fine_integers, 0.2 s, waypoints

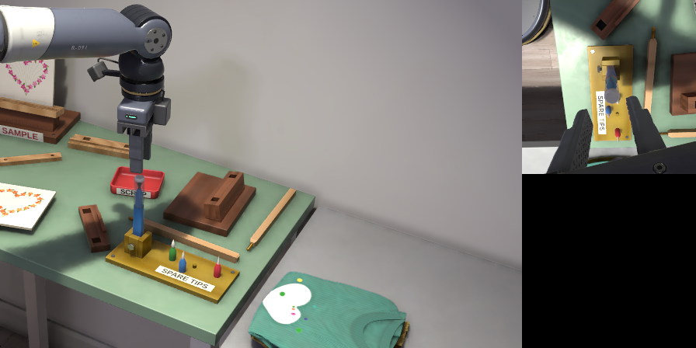R 607 -250 208, 0 -1 -100, 95 31 0, 36. Camera -284 -845 850, 79 33 -52, 44 -89 11
60691,-25002,20839,18414,25418,-83,3639

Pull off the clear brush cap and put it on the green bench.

61138,-24815,17858,20878,23455,-96,3639
